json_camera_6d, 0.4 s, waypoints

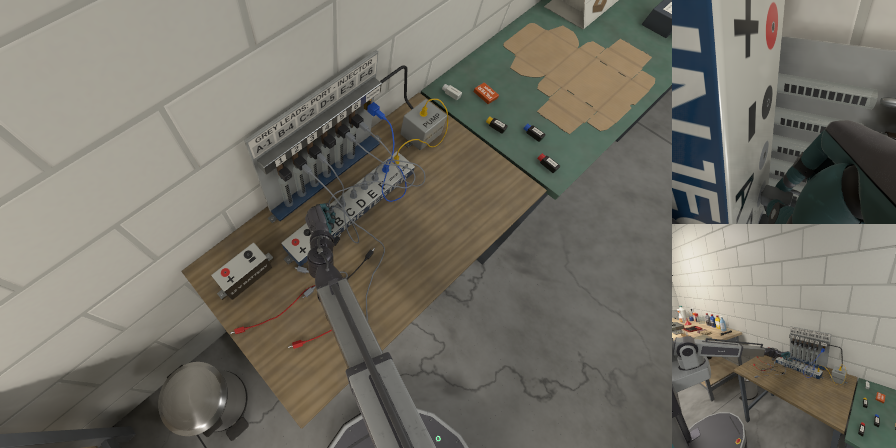R -16 -33 1237, 56 -36 75, -73 -64 23, 0, tips 15 42 120, 15 64 122, 7 32 70, -8 29 64, -17 31 56. Base. Camera 1949, -2 -43 -90
{"arm": {"position": [-0.016, -0.033, 1.237], "rotation": [-0.400, 0.674, 0.621, -0.729, -0.645, 0.230], "gripper": 0.000, "thumb": [0.015, 0.042, 0.120], "index": [0.015, 0.064, 0.122], "middle": [0.007, 0.032, 0.070], "ring": [-0.008, 0.029, 0.064], "little": [-0.017, 0.031, 0.056]}, "base": [0.000, 0.000, 0.000]}

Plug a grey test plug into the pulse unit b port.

{"arm": {"position": [-0.014, -0.030, 1.243], "rotation": [-0.399, 0.676, 0.619, -0.728, -0.645, 0.235], "gripper": 0.000, "thumb": [0.021, 0.070, 0.104], "index": [0.023, 0.027, 0.107], "middle": [0.007, 0.032, 0.070], "ring": [-0.008, 0.029, 0.063], "little": [-0.016, 0.031, 0.057]}, "base": [0.000, 0.000, 0.000]}
